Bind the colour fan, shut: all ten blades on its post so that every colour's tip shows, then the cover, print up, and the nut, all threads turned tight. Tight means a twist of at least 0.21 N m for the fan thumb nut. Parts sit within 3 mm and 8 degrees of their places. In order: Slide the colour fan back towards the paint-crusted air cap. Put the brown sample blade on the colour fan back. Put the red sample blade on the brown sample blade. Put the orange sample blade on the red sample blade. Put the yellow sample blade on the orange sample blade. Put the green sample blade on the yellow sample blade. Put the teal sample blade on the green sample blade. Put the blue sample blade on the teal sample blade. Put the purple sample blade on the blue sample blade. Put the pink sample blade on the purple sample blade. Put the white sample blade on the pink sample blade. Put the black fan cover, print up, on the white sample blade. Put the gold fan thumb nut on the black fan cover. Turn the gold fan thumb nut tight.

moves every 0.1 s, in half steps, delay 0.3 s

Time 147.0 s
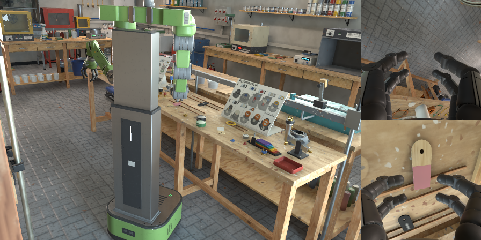C522 R501675804500596528457475586051t519467633i518533633m482534633r482467632e506631713 L336639801477595521409471531044t518530646i518470646m482470647r482530646e399620745

R505526517475502491500
R504526509485502495500
R504528503
R504526499
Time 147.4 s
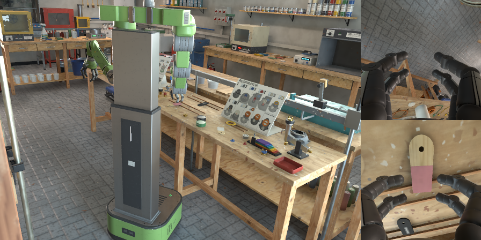C522 R502681809506599508457495590051t519467633i518533633m482534633r482467632e504626728 L336639801477595521409471531044t518530646i518470646m482470647r482530646e399620745

R504522499
R502512498
hold
Rr500500501
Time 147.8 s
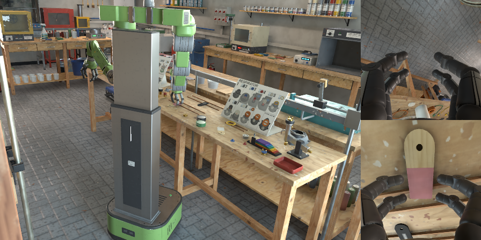C522 R503687810508600503458500591051t519467633i518533633m482534633r482467632e504625731 L336639801477595521409471531044t518530646i518470646m482470647r482530646e399620744

R501500496t500503498i500497498m500497498r500503499
Rt500505498i500495498m500495498r500505499
Rm500495498
R500500498i500496499m500496499r500504499
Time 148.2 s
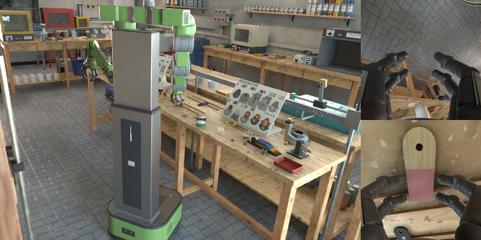C522 R503688810508600504458500591050t519467633i518533632m482533633r482467632e504625730 L336639801477595521409471531044t518530646i518470646m482470647r482530646e399620745

Ri500495500m500494500r500505500
Rt500505500i500495500m500495500r500505500
Rt500506500i500499500m500499500r500501500
Rt500502499i500497498m500496498r500504498
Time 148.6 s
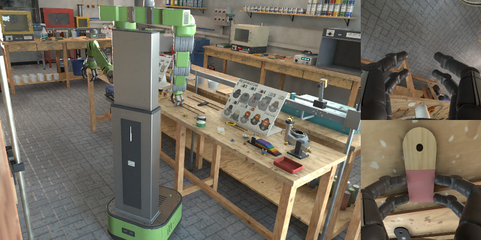C522 R503688810508600504458500591040t519471631i518527631m482527631r482472631e504625730 L336639801477595521409471531044t518530646i518470646m482470647r482530646e399620745

Rt500503498i500494497m500493497r500506497
Ri500493497
Ri500494498m500494498
Rr500506498
Rt500504498i500493498m500493498r500507498
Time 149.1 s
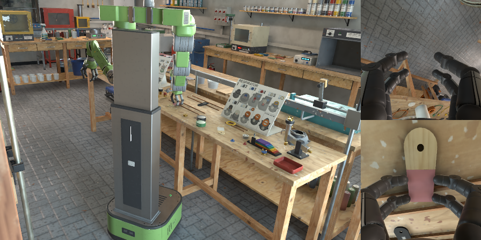C522 R503688810508600504458500591038t519473631i518527630m482526630r482473630e504625730 L336639801477595521409471531044t518530646i518470646m482470647r482530646e399620745

R503498496i500492498r500508498
R502488498t500505498i500491497m500492497r500509497
R502472498i500490497m500491497r500510497
R502444498t500506497i500489496m500490496r500511496
R509422497504500501500
R535412496519506506500t499507497i500488495m500488495r500513495
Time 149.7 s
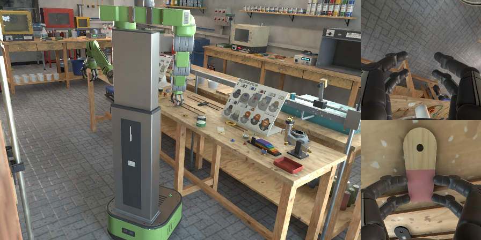C522 R503686810508600504458500591037t519473631i518526630m482526631r482473630e504625730 L336639801477595521409471531044t518530646i518470646m482470647r482530646e399620745

R562416493535510508500
R575426491537512509500t500509496i500486494m500486494r500514494
R570438492528512505500
R552456495518508501500i500485493m500484493r500516493
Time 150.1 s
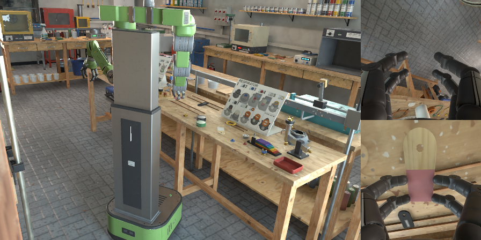C522 R508670810505599514460490591037t518473631i518526630m482526631r482473630e507626724 L335639801477595521409472531044t518530646i518470646m482470647r482530646e399620745

R531474497510506500500t500510496i500484493
R514488499t500511495i500483492m500483492r500517492
hold
R501498496500500500500t500512494i500481491m500481491r500519491
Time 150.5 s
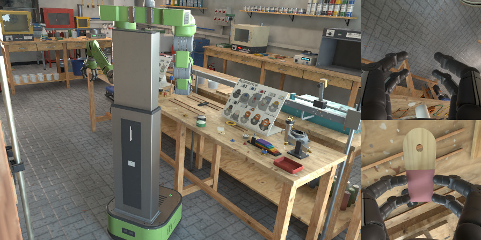C522 R521659809504595532467471590037t519473631i518526630m482526631r482473630e511628718 L336639801477595521409471531044t518530646i518470646m482470647r482530646e399620745

hold
hold
R503500496
R503500496
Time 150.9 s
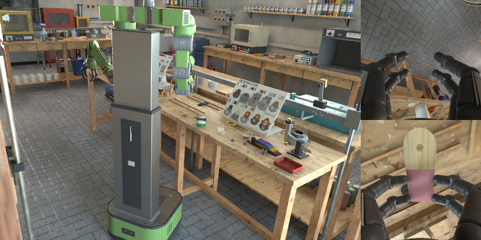C522 R521658809504595532468471590037t519473631i518526630m482526630r482473630e511628718 L336639801477595521409471531044t518530646i518470646m482470647r482530646e399620745

R503500496
hold
hold
B500500497
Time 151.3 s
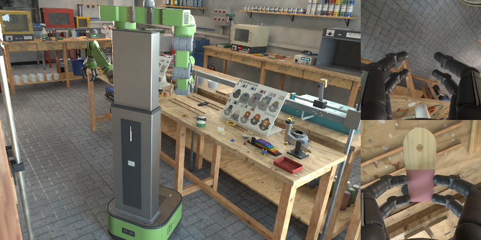C522 R522658809504595532468471590037t519473631i518526630m482526630r482473630e511628718 L336639801477595521409471531044t518530646i518470646m482470647r482530646e399620745

B500498490
B499495478
B499492467
B498490456
B497488446
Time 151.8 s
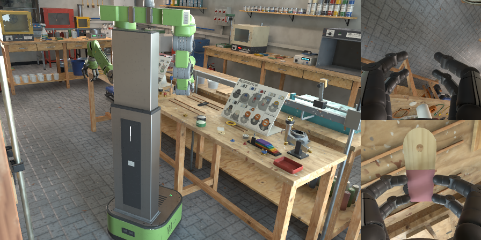C522 R526658807505595532471471591037t519473631i518526630m482526630r482473630e512628716 L339639804478595521410472533044t518530646i518470646m482470647r482530646e401620746

B497486438
B497484431
B496483425
B496482422
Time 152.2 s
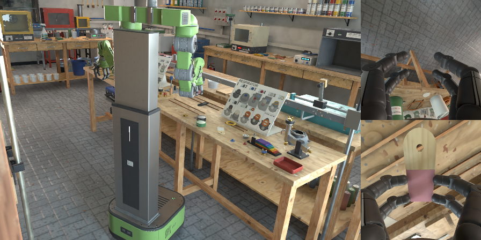C522 R547658791510595531485471594037t519473631i518526630m482526630r482473630e519628704 L363639817481595524416471547044t518530646i518470646m482470647r482530646e414620750

B496482420
B496482420
B496482421
B496483426
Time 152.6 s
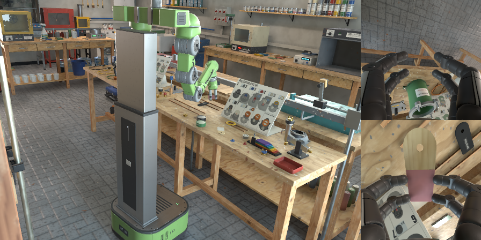C522 R573658763517595528507471595037t519473631i518526630m482526630r482473630e527628684 L399639830487595528429471564044t518530646i518470646m482470647r482530646e435620753

B496485432
B497486438
B498488446
B498490456
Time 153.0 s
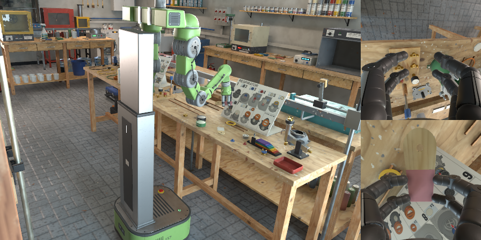C522 R592658730522595524528471591037t519473631i518526630m482526630r482473630e529628663 L437639834493595530445471578044t518530646i518470646m482470647r482530646e454620751

B498493467
B499495478
B500497489
hold
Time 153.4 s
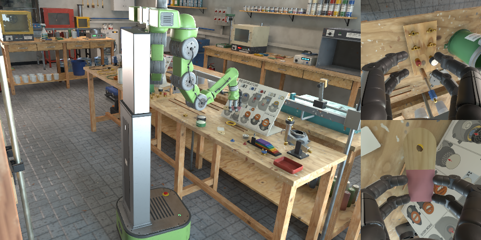C522 R600658708525595521540471587037t519473631i518526630m482526630r482473630e528628651 L460639832498595531456471585044t518530646i518470646m482470647r482530646e466620748

hold
R506500489500502500500
R517504475500506502500
R531508451498512502500
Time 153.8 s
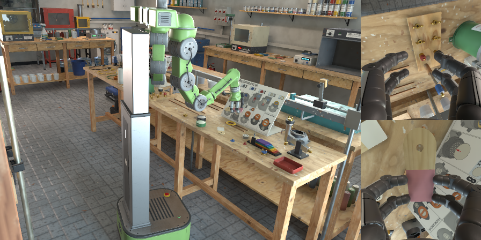C522 R600658705526595520541471586037t519473631i518526630m482526630r482473630e528628649 L463639831498595531458471586044t518530646i518470646m482470647r482530646e468620747

R545512429498518500500
R551516412498520498500
R553516400501522496500
R550516393499522496500
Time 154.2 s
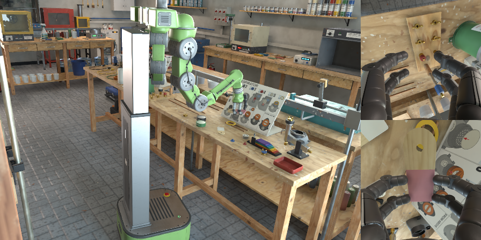C522 R607660696526595517549472583037t519473631i518526630m482526630r482473630e530628647 L463639832498595531458471586044t518530646i518470646m482470647r482530646e468620747

R546518390498524498500
R540518389496522501500
R537518387495522503500
R531518386493522515500
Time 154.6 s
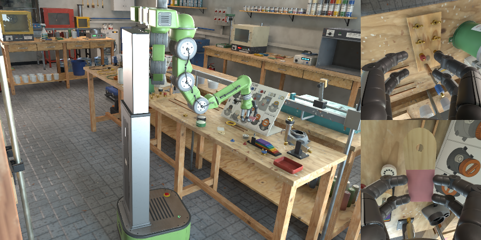C522 R618664674530595512561471574037t519473631i518526630m482526630r482473630e531629641 L463639831498595531458471586044t518530646i518470646m482470647r482530646e468620747

R525518385491522529500
R521516398491518537500
R516516413493516539500
R508520447495510528500
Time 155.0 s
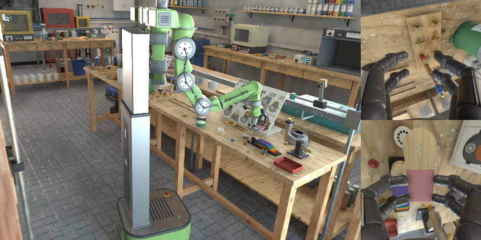C522 R624668650521598504574482564037t519473631i518526630m482526630r482473630e538627636 L463639831499595531458471586044t518530646i518470646m482470647r482530646e468620747

R502520476
R497514493
hold
hold
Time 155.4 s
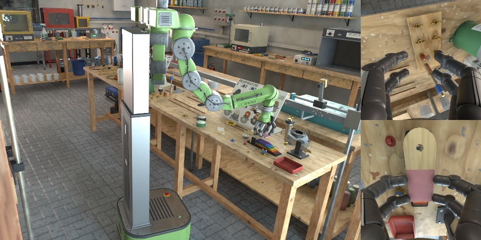C522 R626673637501600500581499559037t519473631i518526630m482526630r482473630e549621633 L464639831498595531458471586044t518530646i518470646m482470647r482530646e468620747

hold
R500506500498502502500
R500512498497502504500
R498516498
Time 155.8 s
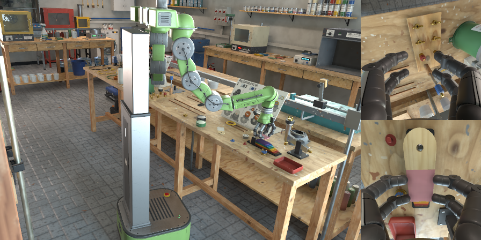C522 R626673637502600499581499559037t519473631i518526630m482526630r482473630e549622633 L463639831498595531458471586044t518530646i518470646m482470647r482530646e468620747

R498520500
R498522500
R498522498t499510496i501485495m501485494r501515494
R498514498t500503498i500495498m500495498r500506498
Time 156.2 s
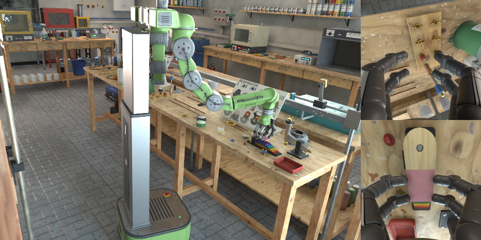C522 R626677637500600498581501558037t519473631i518526630m482526630r482473630e550622634 L464639831498595531458471586044t518530646i518470646m482470647r482530646e468620747

Rt500499500i500501500m500501500r500499500
R498500500t500498500
Rt500497500i500503500m500502500r500497500
Rt500497500i500503500m500503500r500497500
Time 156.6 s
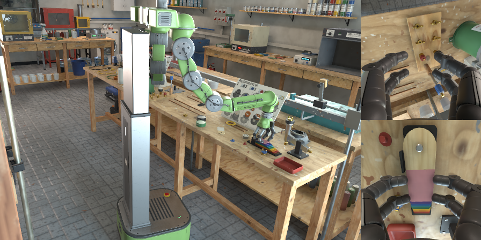C522 R626680637500600498581501558038t519473630i518526630m482526631r482473631e550622634 L463639831498595531458471586044t518530646i518470646m482470647r482530646e468620747

Rt500495501i500506501m500506501r500495501
hold
Rt500498501
Ri500501501r500498501
hold
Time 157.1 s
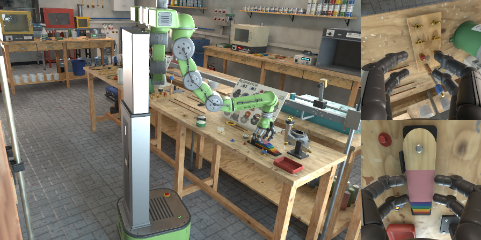C522 R626680637500600498581501558046t519468631i518531631m482530631r482470631e549622634 L463639831498595531458471586044t518530646i518470646m482470647r482530646e468620747

Ri500500501
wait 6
R498482498t499499501i500501500m500501501
R496464501500498498500
R489450514499486492500
R477450535501468484500
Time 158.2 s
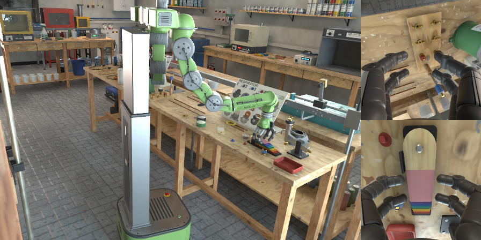C522 R626679637500600498581501558050t519467632i518533632m482533632r482467632e550622634 L463639831498595531458471586044t518530646i518470646m482470647r482530646e468620747

R463468558501444472500
R451492579498426465500
R441502589494414466500
R439502589492410474500
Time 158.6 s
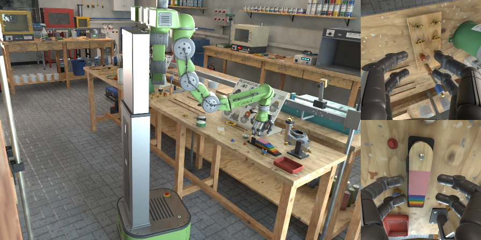C522 R623670644513599500565492575051t518466633i518534632m482533632r482467632e540626635 L463639831498595531458471586044t518530646i518470646m482470647r482530646e468620747

R436504584488410490500
R433504579484410501500
R432502575481408507500
R428502570480408509500
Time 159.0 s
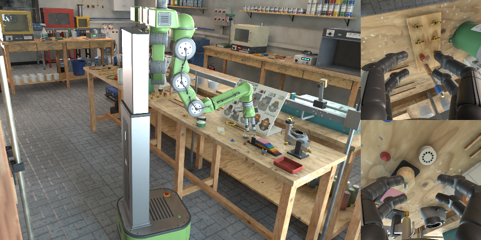C522 R610670663528596508505491599051t518466633i518534632m482534632r482467632e522631637 L463639831498595531458471586044t518530646i518470646m482470647r482530646e468620747

R423502565483408505500
R418502560486406501500
R415502554488406500500
R416502548488408498500
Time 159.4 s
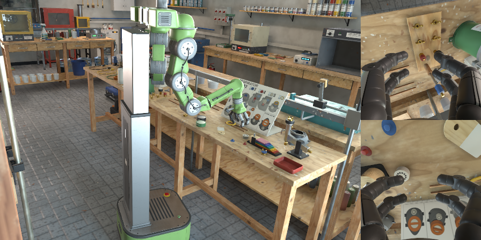C522 R595671679518598509441504581051t518466633i518534632m482534632r482467632e518631638 L464639832498595531458471586044t518530646i518470646m482470647r482530646e468620747

R426504537492416497500
R442504526495430495500
R461512515498456498500
R479516506500480500500
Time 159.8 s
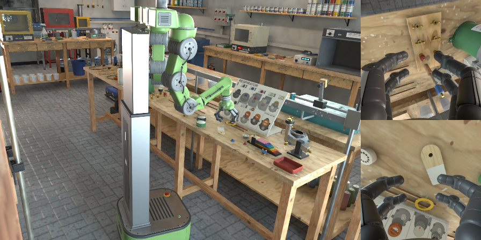C522 R578671690514598510404511527051t518466633i518534632m482534632r482467632e511630636 L463639832498595531458471586044t518530646i518470646m482470647r482530646e468620747

R492512501
hold
R498500498
hold
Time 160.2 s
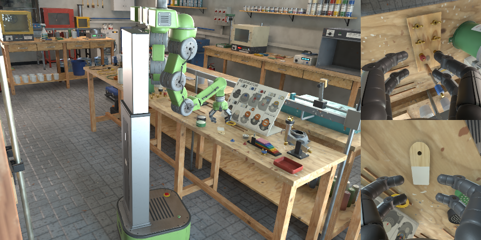C522 R572674692513598512401512506051t518466633i518534632m482534632r482467632e509631634 L463639831498595531458471586044t518530646i518470646m482470647r482530646e468620747

R500502500
R503512505495500505500
R506524511490500510500
R513540519485500516500
R514552523483498517500
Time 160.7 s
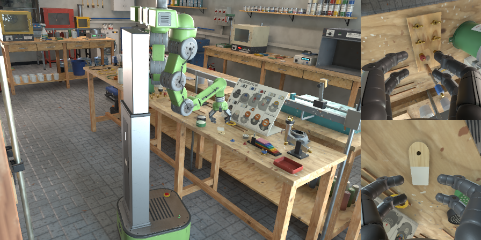C522 R572675693512599512401512506051t518466633i518534632m482534632r482467632e510631635 L463639831498595531458471586044t518530646i518470646m482470647r482530646e468620747

R509548516490498512500
R503538507497500506500
R498530498
R497524495
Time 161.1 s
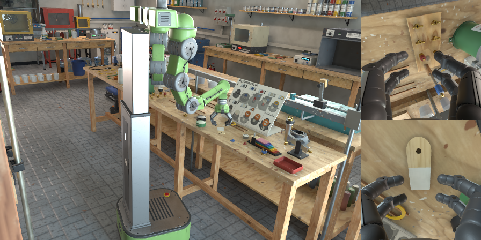C522 R574684697501600500400501504051t518466633i518534632m482534632r482467632e518630644 L463639832498595531458471586044t518530646i518470646m482470647r482530646e468620747

R498514498
Ri500500501r500499501
Rt500505499i500494499m500494499r500505499
hold
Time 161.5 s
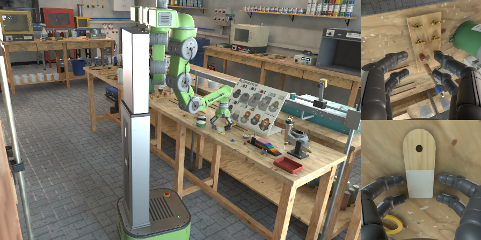C522 R574689697500600500400500505051t518467632i518534632m482534632r482467632e519630644 L463639831499595531458471586044t518530646i518470646m482470647r482530646e468620747

hold
R499506496i500495500m500495500r500505500
Rt500505500i500495500m500495500r500505500
Rt500507500i500495500m500495500r500505500
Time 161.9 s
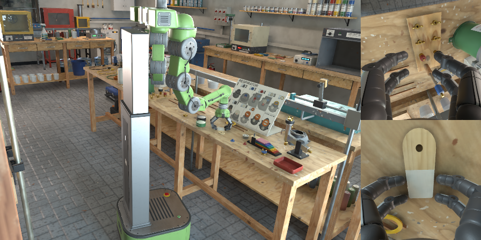C522 R575690697500600500400500505043t518471631i518529631m482529631r482470631e519630644 L463639831498595531458471586044t518530646i518470646m482470647r482530646e468620747

Rt500501500i500499500m500499500r500501500
Rt500503498i500494498m500494498r500506498
hold
hold
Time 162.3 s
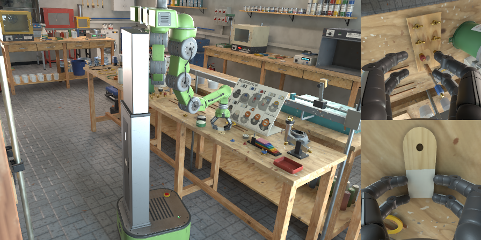C522 R575690697500600501400500505038t518473630i518527630m482527630r482473630e519630644 L463639832498595531458471586044t518530646i518470646m482470647r482530646e468620747

hold
R499490496
R499472494500502500500
R510446492503512496500
R521432485508524491500t500504499i500494498m500494498r500506498
R540444473515546486500t500505498i500493497m500493497r500507497
R556466459521568484500
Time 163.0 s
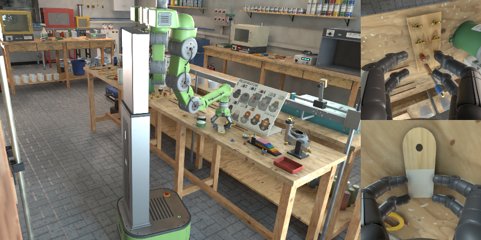C522 R575684696501600501400501508038t518473630i518526630m482526630r482473630e518630644 L463639832498595531458471586044t518530646i518470646m482470647r482530646e468620747

R566478449523580484500t500506498i500491497m500491497r500509497
R569484445521582487500m500490496r500510496
R570486441517582495500t500507498i500490496m500489496
R568488437516584501500t500508497i500489495m500488495r500511495
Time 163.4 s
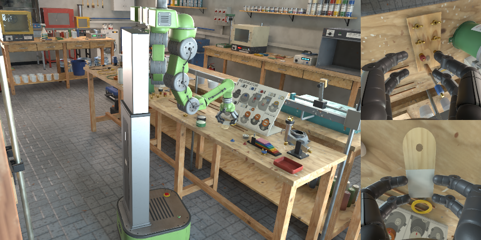C522 R587675689515598511414507551037t518473630i518526630m482526630r482474630e516631639 L463639831499595531458471586044t518530646i518470646m482470647r482530646e468620747

R567488431516584499500
R564490428517582497500t501509496i500487494m500486494r500513494
R561488424519584497500
R557488419518584499500t500510496i500485494m500485494r500515494
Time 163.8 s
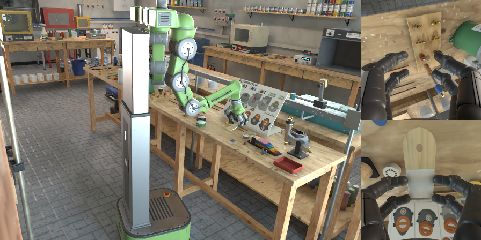C522 R602673676524596512460499592037t518473631i518526630m482526630r482474630e519631638 L463639832498595531458471586044t518530646i518470646m482470647r482530646e468620747

R556488417515584507500i500484493m500484493r500516493
R552490414511582516500
R548494413505580527500t500511495i500483492m500482492r500517492
R546498417504576533500
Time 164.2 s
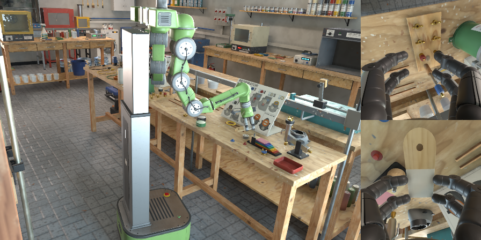C522 R615670660529596508521486597037t518473631i518526630m482526630r482474630e525631636 L463639831499595531458471586044t518530646i518470646m482470647r482530646e468620747

R538500426502568533500t501513494i500481491m500481491r500519491
R526504438501558529500
R513512460499534516500
R506520479499512506500
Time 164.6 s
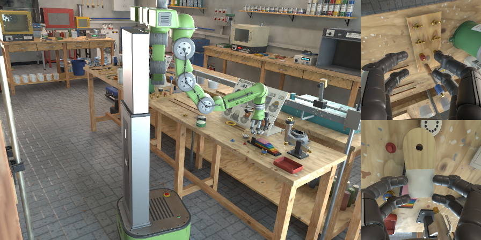C522 R624670642509600501571493570037t518473631i518526630m482526630r482474630e544624635 L464639831498595531458471586044t518530646i518470646m482470647r482530646e468620747

R499514494
R498504500
hold
hold
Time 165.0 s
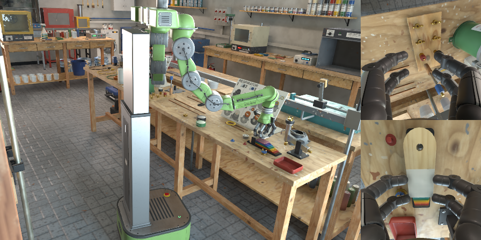C522 R626674637501600500581499558037t519473631i518526630m482526630r482474630e549622633 L463639831498595531458471586044t518530646i518470646m482470647r482530646e468620747

R500504498500502500500
R500508498502502500500
R498514498
R498518498
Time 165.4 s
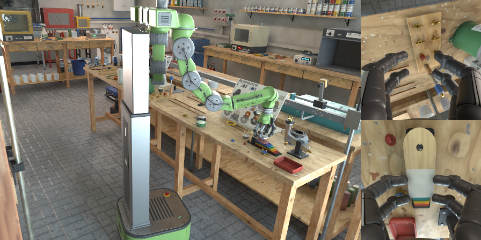C522 R626674637501600500582499558037t519473631i518526630m482526630r482473630e549622633 L463639831498595531458471586044t518530646i518470646m482470647r482530646e468620747

R498518498
R498516498500500500500t499510496i500485494m500485494r500514494
Rt500503498i500495498m500495498r500505498
Rt500499500i500500501m500501500r500499500
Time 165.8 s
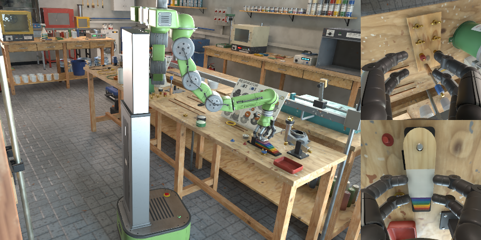C522 R626677637501600500582499558037t519473631i518526630m482526630r482474630e549622633 L463639831498595531458471586044t518530646i518470646m482470647r482530646e468620747

Ri500501500m500508502
R498500500t500498500i500503500m500508502r500492502
R498500500t500497501i500504500m500506501r500494501
Rt500495502i500506502m500506502r500492503
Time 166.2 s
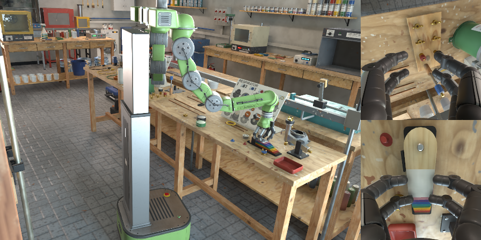C522 R626679637500600500582499557038t519472630i518526631m482524630r482476629e549622633 L463639831498595531458471586044t518530646i518470646m482470647r482530646e468620747

Ri500505501r500492503
Ri500503501r500491504
Rt499499500m500502500r500492503
Rm500501500r500499500
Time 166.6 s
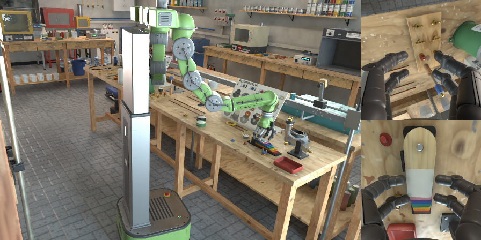C522 R626679637501600500582499557048t519468632i518532632m482531632r482471630e549622633 L463639831498595531458471586044t518530646i518470646m482470647r482530646e468620747

Rr500502499
Rr500503499
hold
hold
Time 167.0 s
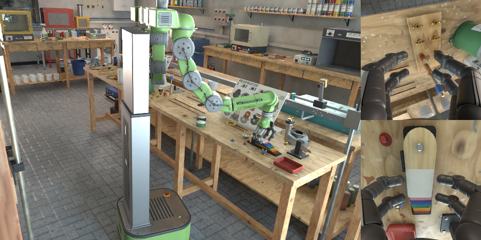C522 R626679637501600500582499557050t518467632i518533632m482533632r482466632e549622633 L463639831498595531458471586044t518530646i518470646m482470647r482530646e468620747

Lt500502501i500498501m500498501r500502501
Lt500513503i500487503m500487503r500513503
Lt500528504i500472503m500472503r500528503
Lt500535501i500463500m500463500r500537500
Lt500529498i500467497m500467497r500533497
Lt500517496
